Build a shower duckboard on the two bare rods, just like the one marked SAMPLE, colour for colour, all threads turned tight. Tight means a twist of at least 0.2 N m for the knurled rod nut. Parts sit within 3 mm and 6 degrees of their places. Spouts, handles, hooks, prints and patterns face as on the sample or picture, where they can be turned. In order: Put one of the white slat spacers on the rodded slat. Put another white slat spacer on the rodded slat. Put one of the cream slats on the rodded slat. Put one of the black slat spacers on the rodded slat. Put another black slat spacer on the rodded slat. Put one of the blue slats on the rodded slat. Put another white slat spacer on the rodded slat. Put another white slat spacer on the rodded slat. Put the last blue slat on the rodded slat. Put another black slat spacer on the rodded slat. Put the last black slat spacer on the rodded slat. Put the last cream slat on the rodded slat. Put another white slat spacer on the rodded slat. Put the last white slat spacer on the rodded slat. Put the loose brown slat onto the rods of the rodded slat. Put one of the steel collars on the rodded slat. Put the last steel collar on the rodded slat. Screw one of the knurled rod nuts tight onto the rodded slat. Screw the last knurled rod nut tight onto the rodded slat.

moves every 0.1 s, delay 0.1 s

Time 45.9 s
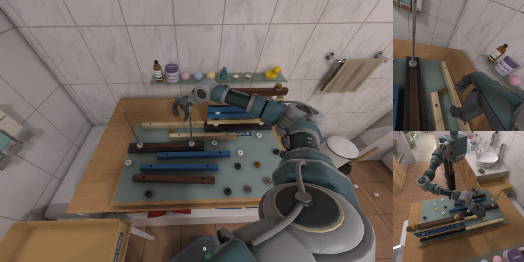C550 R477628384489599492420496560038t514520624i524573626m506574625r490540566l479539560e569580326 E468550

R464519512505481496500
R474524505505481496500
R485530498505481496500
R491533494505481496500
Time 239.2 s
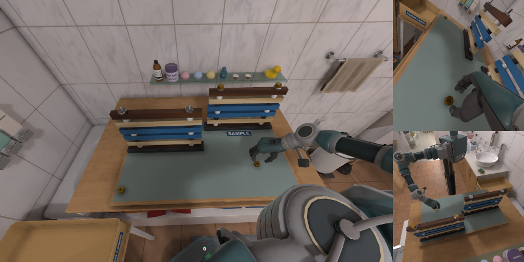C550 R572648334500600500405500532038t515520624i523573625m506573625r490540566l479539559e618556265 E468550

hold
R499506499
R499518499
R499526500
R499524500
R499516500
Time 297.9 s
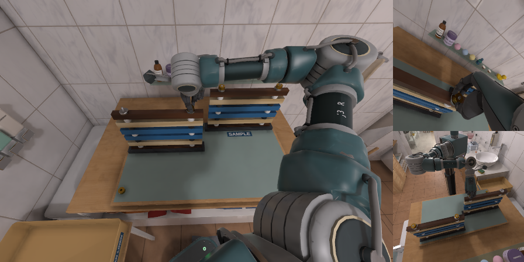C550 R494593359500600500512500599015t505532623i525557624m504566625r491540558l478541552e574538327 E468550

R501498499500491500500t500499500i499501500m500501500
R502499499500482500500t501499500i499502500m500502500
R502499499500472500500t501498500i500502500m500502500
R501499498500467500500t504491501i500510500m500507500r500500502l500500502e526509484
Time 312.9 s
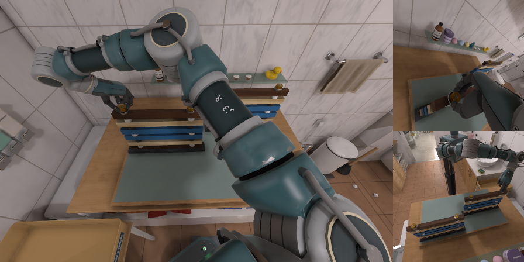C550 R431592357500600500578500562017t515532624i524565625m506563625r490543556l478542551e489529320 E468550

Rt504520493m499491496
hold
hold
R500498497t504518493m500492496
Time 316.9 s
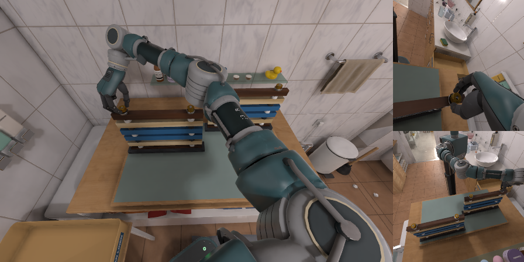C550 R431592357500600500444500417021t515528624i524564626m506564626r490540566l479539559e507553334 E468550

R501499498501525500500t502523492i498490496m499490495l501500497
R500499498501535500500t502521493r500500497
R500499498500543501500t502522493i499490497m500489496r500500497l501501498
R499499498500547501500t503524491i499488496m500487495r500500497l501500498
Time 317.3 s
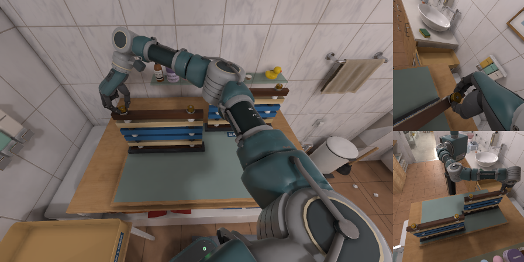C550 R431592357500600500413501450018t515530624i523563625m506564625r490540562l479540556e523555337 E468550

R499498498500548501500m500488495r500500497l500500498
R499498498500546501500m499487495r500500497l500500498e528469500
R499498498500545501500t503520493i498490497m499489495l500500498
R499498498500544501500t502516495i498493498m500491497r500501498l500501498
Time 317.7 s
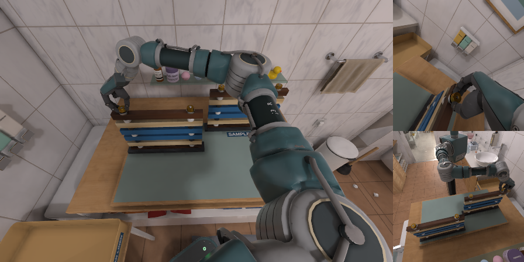C550 R431592357501600501401501513017t514531624i525563625m506564625r491540558l479540553e534545338 E468550

R499499497499544501500t503517494i498491497e499485498
R499499498499547501500t503519494m500490496l500501499e488493499
R499499498499550500500t503520494i498490497r499501499l500501499
R499499498500551500500
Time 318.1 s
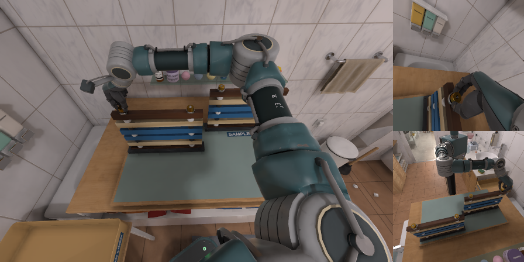C550 R431592357500600500429500571017t514531624i525563625m506564625r490541557l478541552e531540337 E468550

R499499498500551500500r500501499e464490495
R499499498500552500500
R499498499500552499500t504518494i497491497m500490496r500502499e454494490
R499499498499552499500t505517494i497492497m500491496e451492486
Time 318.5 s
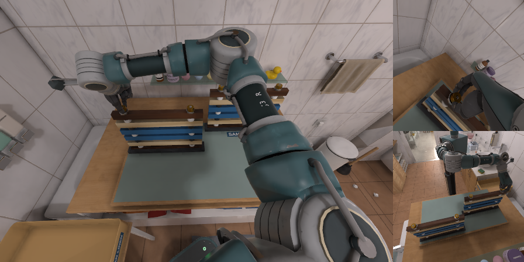C550 R431592357500600500493500600017t513531624i524563625m506564625r490542556l478542551e516537335 E468550

R499498498499550499500t505516495
R499498497500543500500t504517495m500491497
R500498497500533500500t504520494i499490497m500490496
R500498496499519499500t504520493
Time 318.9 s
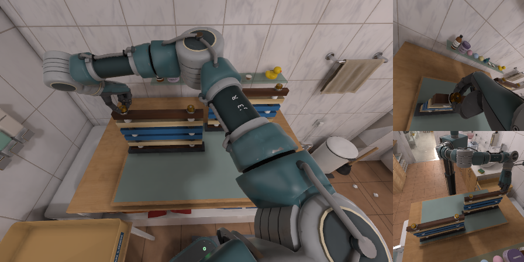C550 R431592357499600501550500587018t514530624i524563625m506564625r490543556l478542551e501537330 E468550

R500498497499508499500
R500498497t503513496i498493498m500493497
Rt504514496i498492498m500492497
Rt502509498i498495499m500495498
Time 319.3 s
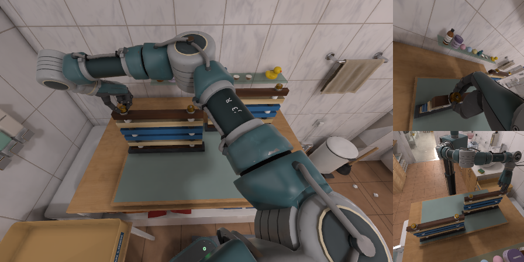C550 R431592357500600500556500583018t515530624i524563625m506564625r490543556l478542551e499537329 E468550

R499498498500499500500t500503499i500498499m500498499
R499499498500498500500t499500500i501500500m500501500
R500499498500494500500t500499500i500501500m500501500e504497501
R500499498500487500500t500499500i500502500m500501500
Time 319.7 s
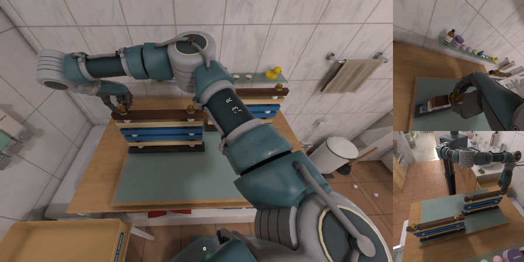C550 R431592357500600500553500585021t515529624i525565626m506566626r490543556l478542551e500537329 E468550

R500499498500475500500t500498500i500502500m500502500
R500500499500464500500t500495500i500505500m500505500r500499501l500499501
R501500499500455500500t500494500i499506500m500506500r500499502l500499504e539496512
R501500499500451500500m500504500r500498506l500499503
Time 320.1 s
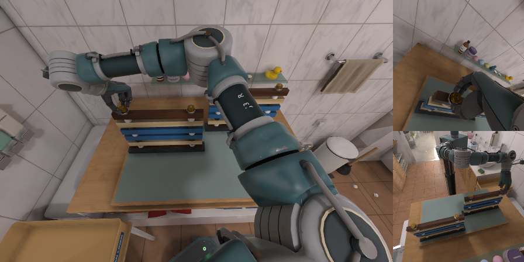C550 R431592357500600500509500600031t515524624i524570626m506571626r490542557l478541553e512535333 E468550

R500500498501449500500r500499504l501499506
R500501498500448500500r500497504e542510509
R500500498500448500500r500498503l501499504
R499499499500449500500r500499503
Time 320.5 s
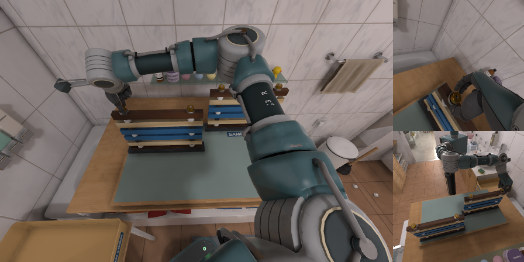C550 R431592357501600500440501580035t515522624i524572626m506572626r490539563l479539558e528537337 E468550

R499500499500451500500e524514503
R499500499500454501500
R500499499500456501500r500501501
R500500499500457500500r500501501
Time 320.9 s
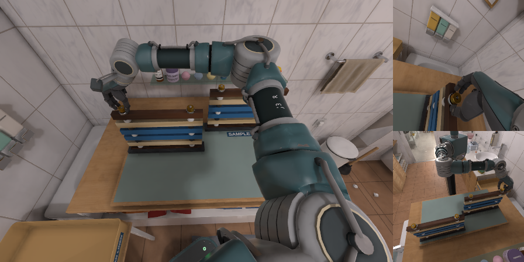C550 R431592357500600500404500527035t515522624i524572626m506572626r490539565l479539559e535544338 E468550

R500500499500456500500r500501501e484531503
R499501498500454500500
R500501498500451500500
R499500498501449499500
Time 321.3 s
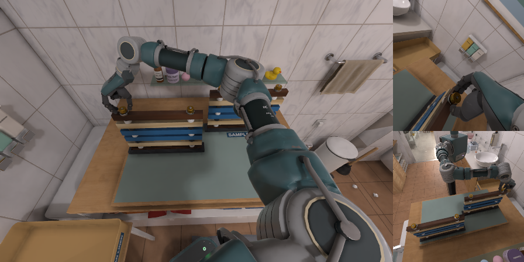C550 R431593357500600500407500463035t515522624i524572626m506572626r490540566l479539559e526555338 E468550

R499499497501451500500
R499500497500459500500
R501500498500470500500
R501499498501484499500
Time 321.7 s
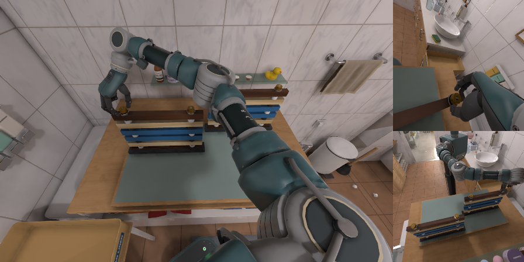C550 R431593357499600499442499418035t515522624i524572626m506572626r490540566l479539559e509555334 E468550

hold
hold
hold
Rt500504500i500495500m500495500
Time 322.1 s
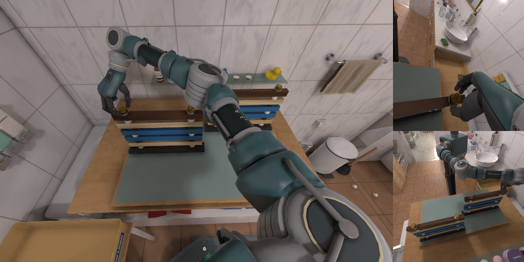C550 R431593357500600500446500416035t515522624i524572626m506572626r490540566l479539559e506554333 E468550

Rt500505500i500494500m500494500
R499499499500501500500i500494500m500494500
R500499499500503500500t500504500i500494500m500494500
R500499498500509500500t500504500
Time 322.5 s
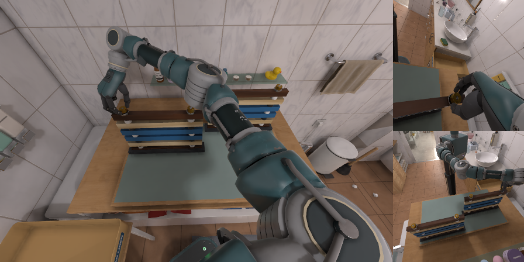C550 R431593357500600500445500417023t515527624i524565626m506565626r490540566l479539559e506554333 E468550

R501500498500518500500t500501500
R501500498500529500500t502513497i499493498m500494497r500500499l500500499
R501500498500538501500t503526491i498487495m500488494r500500497l500500497
R500499498501545501500t504527490i498487495m500487494e546498508
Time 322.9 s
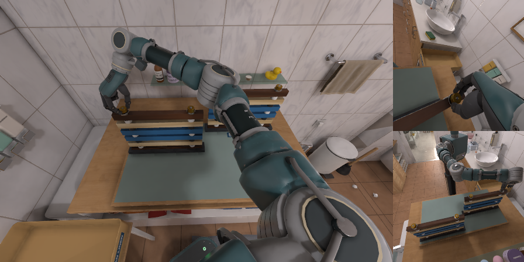C550 R431593357500600500418500442018t514530624i524562625m506563625r490540564l479539558e520557337 E468550

R500499498501548501500t503523492i498489496m500489495r500500497l501500497
R500499498500549501500t503520493i497490496m500490495r500500497
R500499498500547501500t503516495i497491497m499491496l501501498
R499499498500546501500t503515495i498492497m499492496r499500497l500501498
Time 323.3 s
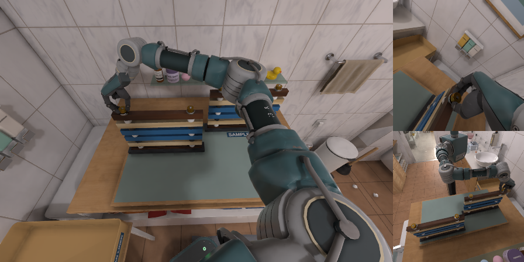C550 R431593357500600500400500506017t514530624i524563625m506563625r491540561l479539555e534553338 E468550

R499499498500546500500t503514495l500500498e502491500
R499499498500548500500r500501497l500500498
R499499498500550500500t503517495i498489497m500490497l500501498
R499498498500551501500t503521493i498488496m500489496
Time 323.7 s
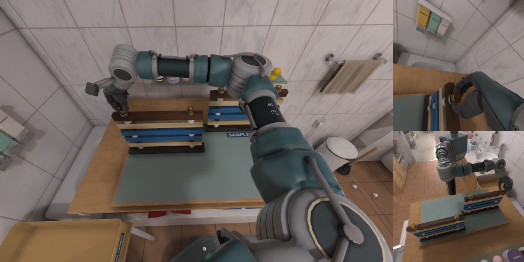C550 R431594357501600500425500566017t515530624i524563625m505563625r490541557l479540552e532549338 E468550

R499498498500551500500t503523492i497487496m500488495r499501499
R499499498500551500500t503522492m500489495l500501499e459491494
R499498498500552500500t503520493i498488496m500490495r500501499e455487491
R500498498500552500500t503519494i498489497m500491496r500502499
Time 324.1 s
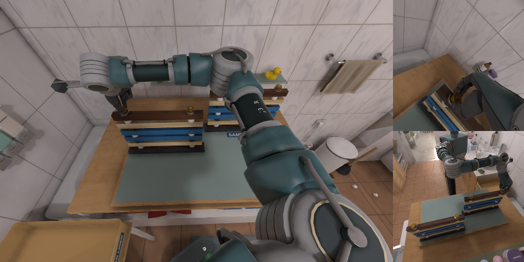C550 R431593357500600500487500599017t515530624i524562625m505562625r490542556l478542551e517545336 E468550

R500498498499552499500t503518494i498490497e452495486
R500499497499551499500e451490482
R500499497500551499500t503517495m501492497e451480477
R500498497500546500500t502514496i498492497m501493497e458482477
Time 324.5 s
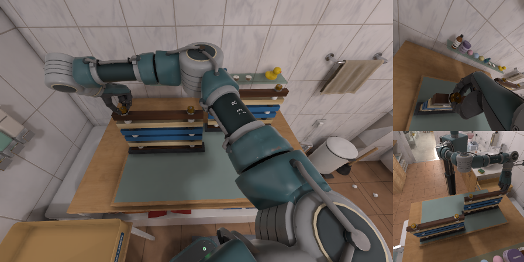C550 R431593357500600500556500583017t515530624i524563625m505562625r490543556l478542551e499541329 E468550

R500498497500537500500t502512497i499493498m501494498e466490480
R500498498500524500500t502510497i499494498m500495498
R499498498500511500500t502513497i498493498m500494498
Rt502511497i498494498m500494498
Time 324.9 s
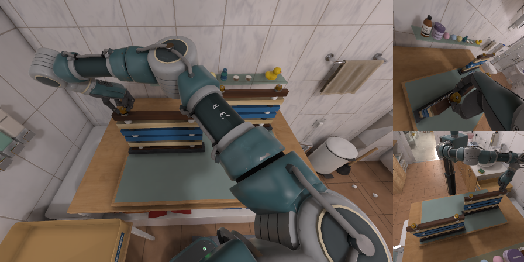C550 R431593357501600500582500557018t515530624i524563625m506563625r490543556l478542551e490539324 E468550

Rt502509498m500495498
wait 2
Rt501507498i499495498m500496498
R500499498500498500500t500502500i500499500m500499500
R500498498500493500500t500499500i500501500m500501500
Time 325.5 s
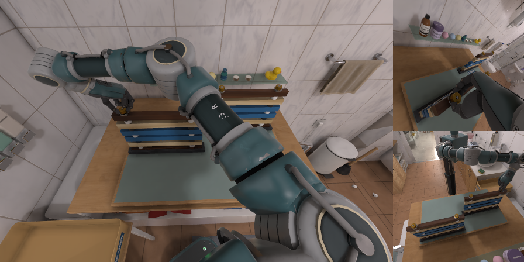C550 R431593357500600500582500557019t515529624i524564625m506564626r490543556l478542551e490539324 E468550

R500498498500487500500t500498500i500501500m500501500e509492503
R500499498500475500500t500498500i500501500m500502500
R500499499501464500500t500497500i499501500m500502500
R500500499501455500500t500494500i499506499m500507499r500499502l500499501
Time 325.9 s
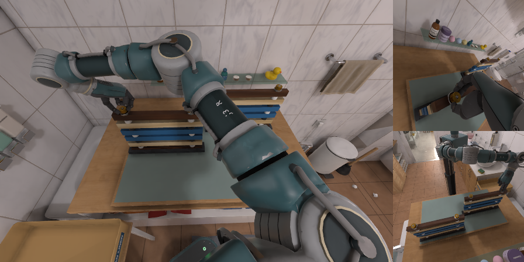C550 R431593357501600500565500576024t515527624i524566626m506566626r490543556l478542551e498535327 E468550

R500500499500451500500i499507499r500497503l500499504e541492515
R500500499500449500500i500504500m500504500r500497504l500499503
R500499499500448500500r500499506l501499505
R500499498500448500500r500500505l500500503e545502511
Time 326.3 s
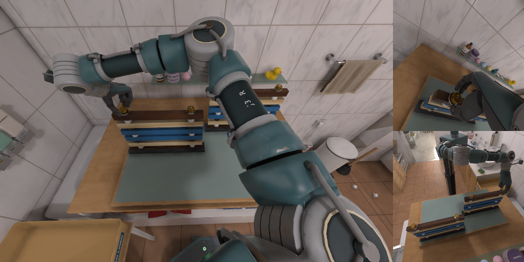C550 R431593357500600500501500600035t515522624i524572625m506572625r490540560l478540554e515532333 E468550

R500500499500449500500r500499503l500500503
R500500499500449500500r500500502
R501501499500449500500r500500502
R500500499500452501500l501500501e527515504
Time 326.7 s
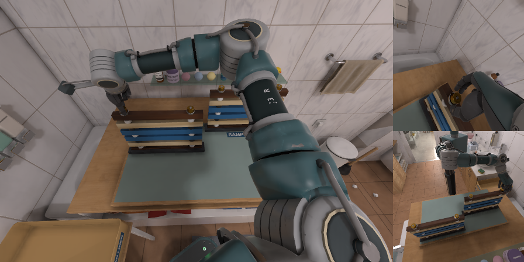C550 R431593357501600500434501575035t515522624i524572626m506572626r490540564l478540558e531536337 E468550

R500500500500455501500
R499499499500457500500
R499500499500457500500l500499501e498530504
R499499499500456500500e487542504
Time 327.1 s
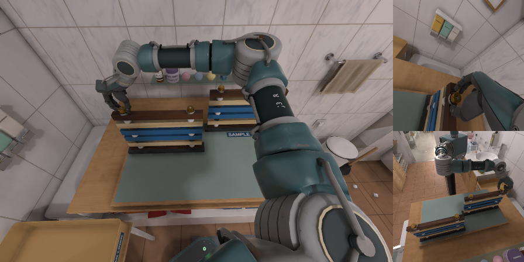C550 R431593357500600500402500521035t515522624i524572626m506572626r490540566l479540559e534544338 E468550

R500501499500453500500
R501502499500450499500
R500501498501448500500
R499499497500450500500
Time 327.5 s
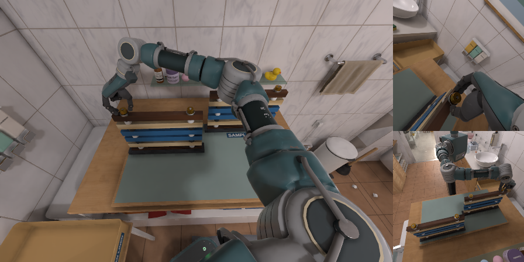C550 R431594357500600500410500456035t515522624i524572626m506572626r490540566l478539559e522556337 E468550

R499499497500458500500
R500499498501470500500
R501498498501484499500
hold
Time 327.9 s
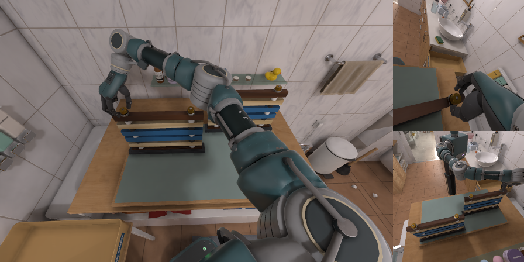C550 R431594357499600499445499417035t515522624i524572626m506572626r490540566l478539559e507555334 E468550

hold
hold
R499500499t500504500i500496500m500495500
R499501499501501500500t500509500i500495500m500494500
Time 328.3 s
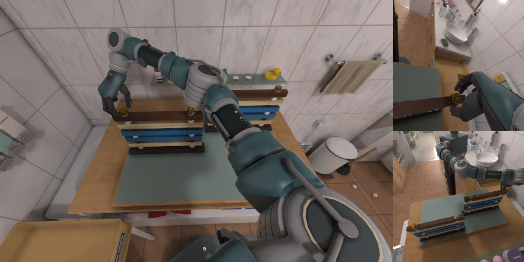C550 R431594357500600500447500416035t515522624i524572626m506572626r490540566l478539559e506555333 E468550

Rt500504500i500494500m500494500
R501500498500503500500t500504500i500494500m500494500
R500499497500509500500t501500500i500499500m500499500
R500499497500518500500t501512497i499495498m500495497r500500499l501500499
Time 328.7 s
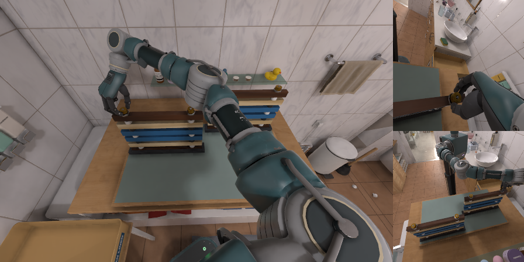C550 R431594357500600500444500417022t515527624i524565626m506565626r490540566l478539559e508555334 E468550

R500499498500529501500t503526491i498489496m500488494r500500497l501500497
R501499498500538501500t504535485i498483494m499484492
R500498498500545501500r500500497l501500497e544498508
R500498497500549500500m499483493r500500497
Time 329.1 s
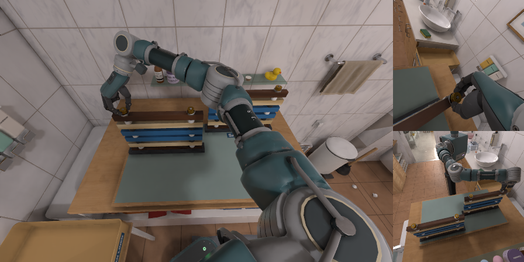C550 R431594357500600500414500449017t514531623i524563625m505564624r490540563l479539557e524557337 E468550

R499498497500548501500t505530487m500484493l500500498
R499498497500546501500t505527489i497486495m501485494r500500497l500500498
R499498498500545501500t505524491i497488496m501488495l500500498
R499498498500545500500t505521493i497490497m500490496r500501497l500501498e502491500
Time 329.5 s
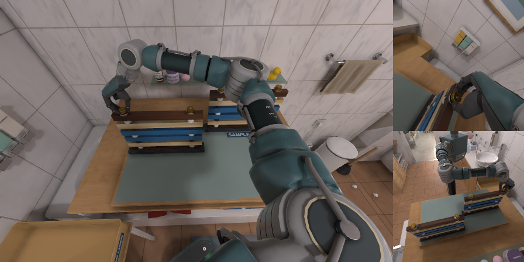C550 R431594357500600500401500513017t513531624i525563625m506563625r490540560l479539554e535551338 E468550

R499499498500546500500t505518494i498492497m500491496l500501498
R499499498500549500500t505516495i498492497m500492497
R499499498500551500500t505515496r499501499l500501499
R498498498500552500500t504516495i498491497
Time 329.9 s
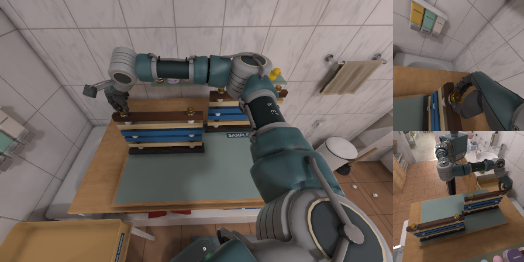C550 R431595357500600500430500571018t514531624i524564625m506563625r490540557l479540552e530549338 E468550

R498498498500552500500t504519494i498490497m500490496r500501499l500501499e461493495
R499498498499552500500t504521493i498489497r500502499e455489492
R499498498499552500500
R499498498500553499500t505521493e451496486
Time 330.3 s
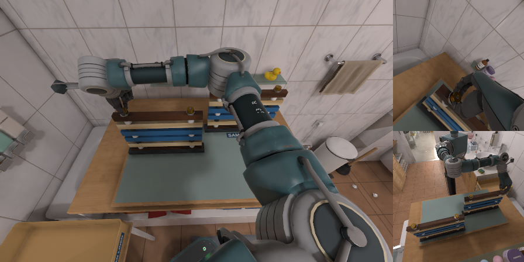C550 R431595357499600500494500600017t514531624i525563625m506563625r490542556l478542551e514546335 E468550

R499498498500549499500t505520493e454495484
R499498497500540499500e461490484
R500498497499527499500t505518494i497491497m500491496
R500498497499514499500e487495493
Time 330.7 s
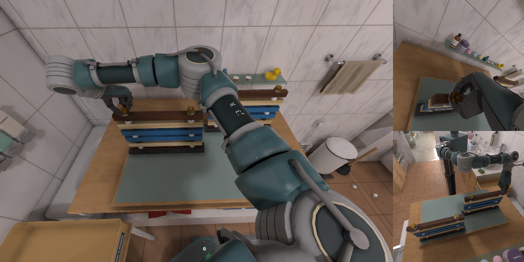C550 R431595357500600501553500585017t514531624i525563625m506563625r490543556l478542551e500543330 E468550

hold
Rt505516495i498491497m500492497
R500498498500500500500t504512497i498493498m500494498
Rt502507498i499496499m500497499
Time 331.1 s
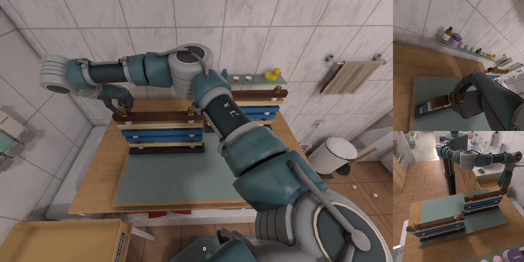C550 R431595357500600500559500581018t516530624i524564625m506563625r490543556l478542551e499543329 E468550

R499498498500499500500t499501500i500499500m500499500
R499498498500497500500t499500500i500501500m500501500
R499498498500492500500t499499500i500501500m500501500
R499499498500482500500t500499499i500502499m500502499
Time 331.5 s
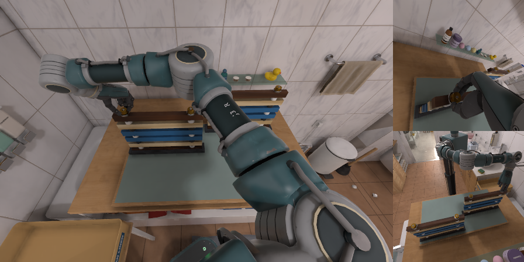C550 R431595357500600500556500583021t515529624i524565626m506565626r490543556l478542551e500543330 E468550

R500499499500470500500t500498499i500502499m500502499
R501500499500460500500t500494500i500506500m500506499r500498502l500499501e534496512
R501500499501453500500r500498506l501498506
R501500499501449500500t500496501r500500505l500499504e544499511
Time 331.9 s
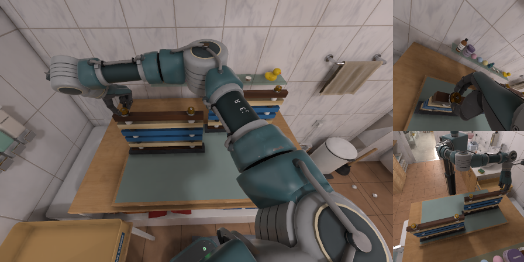C550 R431594357500600500515500599030t515525624i524570625m506570625r490541557l478541552e513541335 E468550

R500500498500448500500r500500503l500499503
R500500498500448500500t500499500m500500501r500500502l500500502
R499500498500448500500r500500502e538510505
R500500499500449500500r500500502l501500502
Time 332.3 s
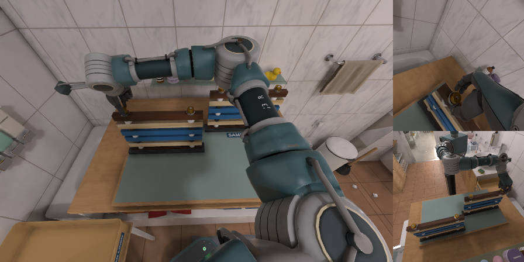C550 R431594357501600500445500583035t515522624i524572625m506572625r490541562l478540556e529543338 E468550

R500499499500451500500r500500502
R500499499500454501500r500500502l500500502
R499500499500456501500l500500502
R499500500500456500500r500499501
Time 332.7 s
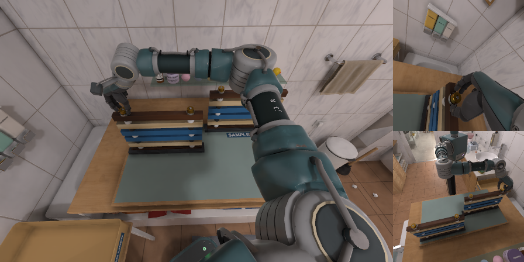C550 R431594357500600500405500530035t515522624i524572625m506572626r490541565l478539559e535549338 E468550

R499500499500454499500r500499501
R499500498500450500500
R499500498500448500500
R500500498500447500500
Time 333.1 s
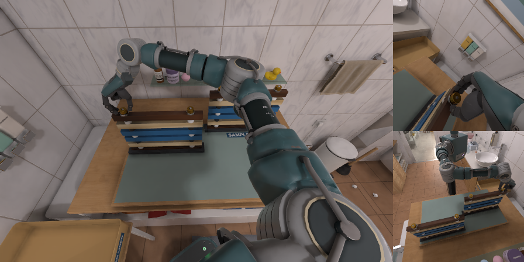C550 R431594357500600500407500464035t515522624i524572625m506572626r490540566l478539560e524556338 E468550

R500500498500453500500
R500500497500463500500
R500499497501477500500
hold
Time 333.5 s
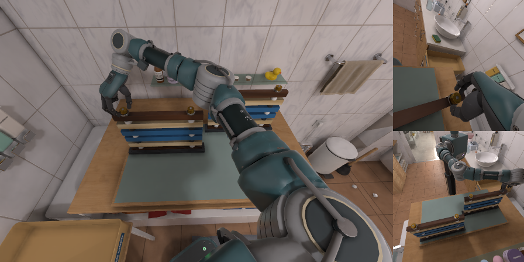C550 R431594357499600499443499418035t515522624i524572625m506572626r490540566l478539560e507555334 E468550

hold
hold
Rt500501500i500499500m500498500
R499500498t500506500i500493500m500494500
